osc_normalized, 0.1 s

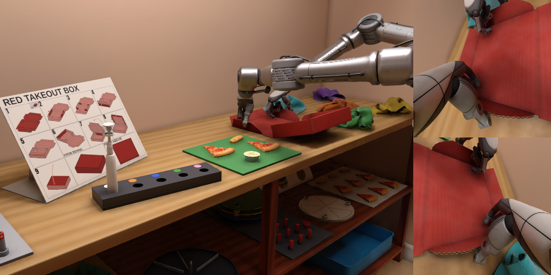R 738 -261 899, -11 -19 -98, 78 60 -20, 30, tips 14 18 124, 16 83 125, 7 47 81, -11 44 72. L 782 -27 894, -3 22 -98, -51 84 20, 32, tips 14 -16 124, 16 -81 124, 7 -47 80, -11 -44 71. Base. Camera -83 1408 1360, 57 -77 -30, -80 -60 0

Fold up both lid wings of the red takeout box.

[-0.003, 0.001, 0.002, 0.000, 0.000, 0.000, 0.69, 0.000, 0.000, 0.000, 0.000, 0.000, 0.000, 0.000, 0.000, 0.000, 0.000, 0.000, 0.000, 0.001, 0.001, -0.015, 0.000, 0.000, 0.000, 0.40, 0.000, 0.000, 0.000, 0.000, 0.000, 0.000, 0.000, 0.000, 0.000, 0.000, 0.000, 0.000, 0.000, 0.000, 0.000]
